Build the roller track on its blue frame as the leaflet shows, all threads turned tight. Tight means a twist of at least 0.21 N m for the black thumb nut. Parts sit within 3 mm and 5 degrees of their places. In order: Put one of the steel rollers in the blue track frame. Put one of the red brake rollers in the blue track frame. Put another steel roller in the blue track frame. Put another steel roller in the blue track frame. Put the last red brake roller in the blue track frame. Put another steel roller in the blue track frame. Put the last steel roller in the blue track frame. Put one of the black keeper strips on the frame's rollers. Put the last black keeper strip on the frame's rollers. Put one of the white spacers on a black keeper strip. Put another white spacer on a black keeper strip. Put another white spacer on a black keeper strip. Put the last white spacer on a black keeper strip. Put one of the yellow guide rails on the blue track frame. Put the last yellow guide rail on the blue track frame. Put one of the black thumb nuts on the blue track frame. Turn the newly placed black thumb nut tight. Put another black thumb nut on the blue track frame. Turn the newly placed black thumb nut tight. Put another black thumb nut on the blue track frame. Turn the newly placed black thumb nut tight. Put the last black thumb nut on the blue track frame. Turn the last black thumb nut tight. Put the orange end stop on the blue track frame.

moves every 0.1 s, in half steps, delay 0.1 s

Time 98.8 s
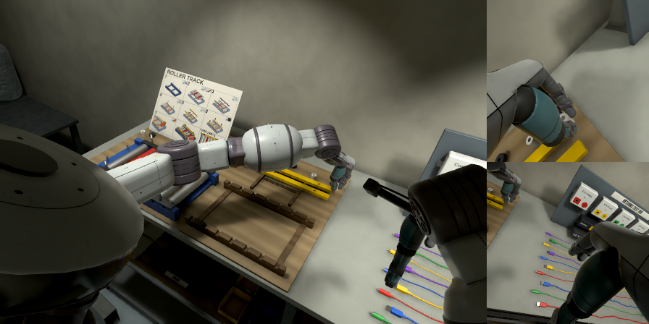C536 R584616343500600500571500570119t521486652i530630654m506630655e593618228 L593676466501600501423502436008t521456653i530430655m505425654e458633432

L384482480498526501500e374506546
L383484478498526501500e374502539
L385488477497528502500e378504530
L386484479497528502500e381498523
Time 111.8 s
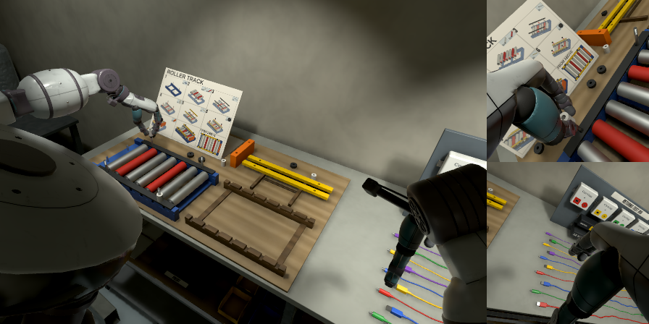C536 R584615344500600500571500570119t521486652i530630654m506630655e593618228 L415662520504600503411505454008t521455653i530427654m506427654e322604418

L500554500
L500548500t502488496i499508497m500504498
L500534500t501496499i500503499m500502499
L499518498t500501500i500499500m500499500
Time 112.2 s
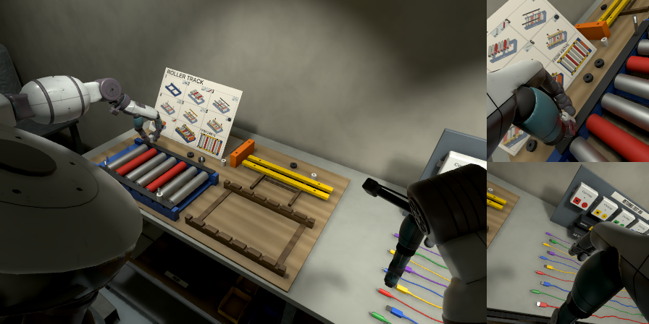C536 R584615344500600500571500570119t521486652i530630654m506630655e593618228 L415671520504600503412505453008t522455653i530427654m506426654e322604418

hold
Lt500501500m500499500
L500496500t500501500i500499500m500499500
L500490500t500503500i500497500m500497500
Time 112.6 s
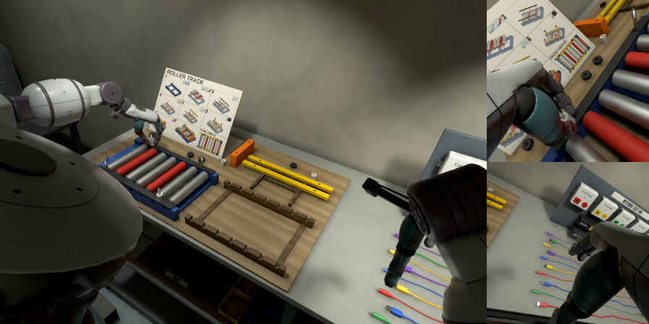C536 R584615344500600500571500570119t521486652i530630654m506630655e593618228 L415673520504600503412505453012t521457653i530425655m506425655e322604418

L500462500t500507500i500493500m500493500
L504434500500502500500t500502500i500498500m500498500
L519426496503512501500t500504500i500497500m500498500
L538442494504522500500i500499500
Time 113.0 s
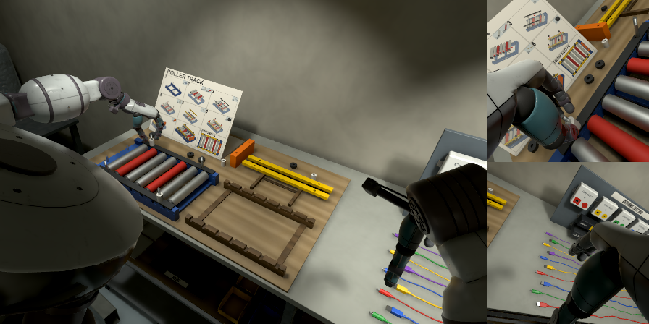C536 R584615344500600500571500570119t521486652i530630654m506630655e593618228 L415666520504600503412505454022t521462653i530420655m506420655e322604418

L554474494504532500500i500499500
L563504493504538500500
L565518492504540500500
L564518490506538499500e546534535
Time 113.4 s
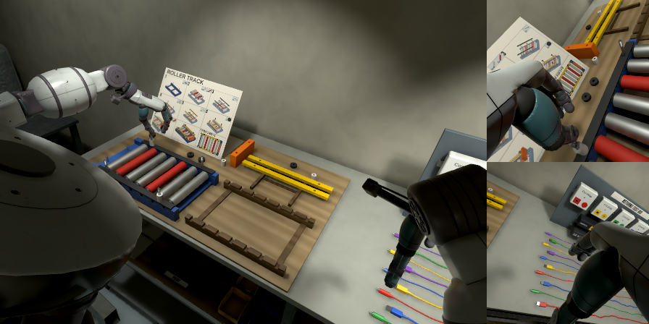C536 R584615343500600500571500570119t521486652i530630654m506630655e593618228 L425659518505600506404507473024t521464653i530420655m506420655e327609422

L564516490507538500500
L563514489507538500500
L563518489504538500500
L563516493506538499500
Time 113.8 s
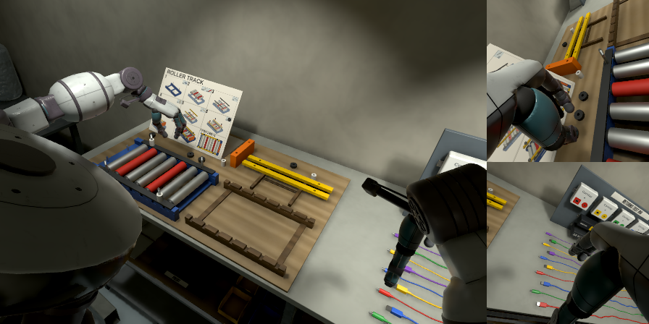C536 R584615343500600500571500570119t521486652i530630654m506630655e593618228 L438663516507599509400507500024t521464653i530420655m506420655e337617429

L563516493507540500500
L564518490507540500500
L564518490505538501500
L564516490504538500500
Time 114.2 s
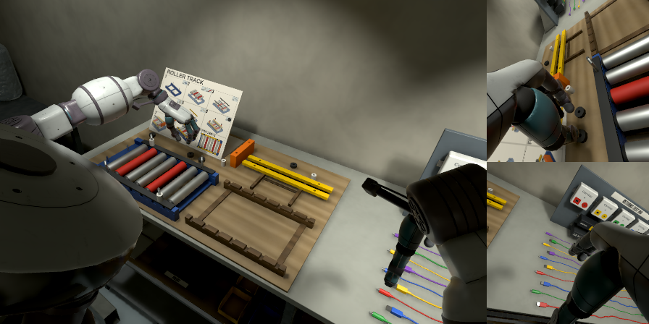C536 R584615344500600500571500570119t521486652i530630654m506630655e593618228 L451666515511599511404507529024t521464653i530420655m506420655e350624435

L564516490507538500500
L564516490507538500500e575516526
L564516490507538500500e576512523
L562516491507538500500e580510522
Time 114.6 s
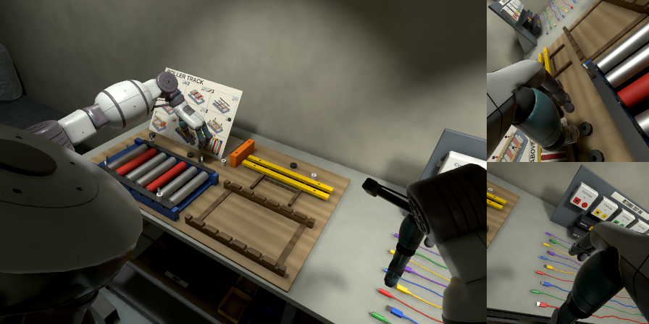C536 R584615344500600500571500570119t521486652i530630654m506630655e593618228 L464669513514598512416505554024t521464653i530420655m506420655e365629441

L562518491507538500500e581510520
L563516493507540500500
L565518492505540501500
L562516491505536501500
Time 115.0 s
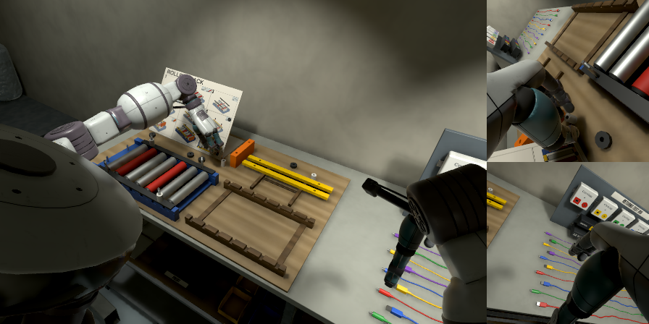C536 R584616344500600500571500570119t521486652i530630654m506630655e593618228 L477673511518598513434502575024t521464653i530420655m506420655e381631444

L549528492505528501500
L534534494504520500500
L517526497503512501500
hold
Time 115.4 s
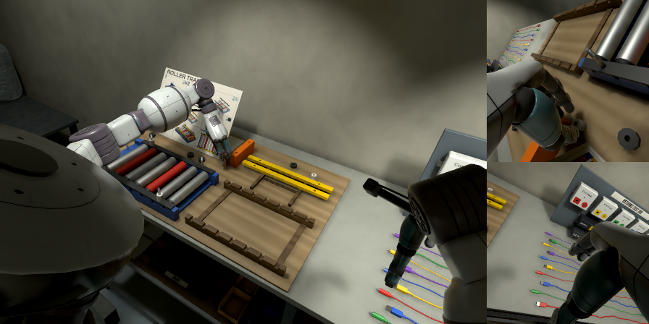C536 R584616344500600500571500570119t521486652i530630654m506630655e593618228 L488678509520597512452500587024t521464653i530420655m506419655e396633446

L500500500500500500500
hold
L500494500
L507470500500498500500
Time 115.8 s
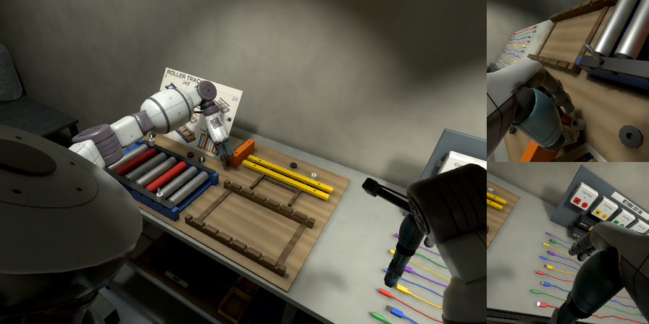C536 R584615344500600500571500570119t521486652i530630654m506630655e593618228 L488679509520597512453499588024t521464653i530420655m506420655e397633446

L520444498500494500500
L551444489500488500500e519478505
L582462482500480500500e532486502
L603484479500476500500e544498500
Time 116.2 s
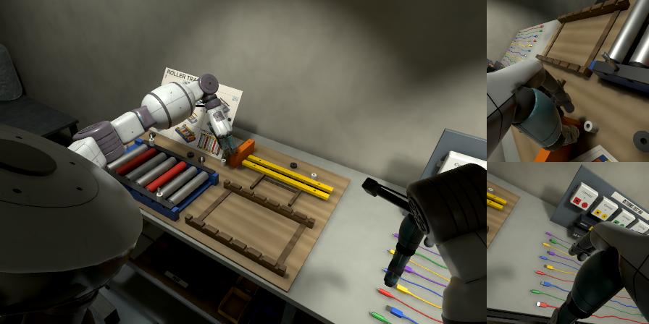C536 R584615344500600500571500570119t521486652i530630654m506630655e593618228 L493671509520597512449499586024t521464653i530420655m506419655e399630447

L608498479500474500500e547506498
L610506478502474499500e549510497
L610506478501472497500e552508497
L610504478501472497500e555506495
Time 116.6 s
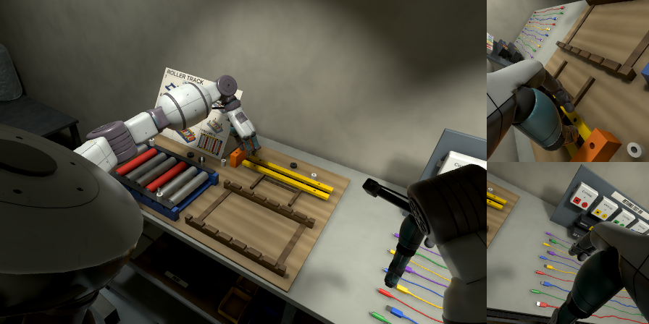C536 R584616344500600500571500570119t521486652i530630654m506630655e593618228 L514669504517597516435499576024t521464653i530420655m506419655e409630446

L608506479501472497500e557504494
L610506478502474499500
L610506478502474499500
L612506478502472499500
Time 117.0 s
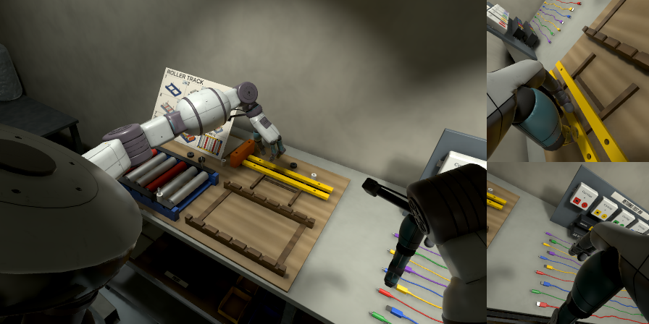C536 R584615344500600500571500570119t521486652i530630654m506630655e593618228 L536670500514597518422500562024t521464653i530420655m506419655e422631445

L611506479501472497500
L610506478501472497500
L608508479502474499500e575488477
L609510480502474499500
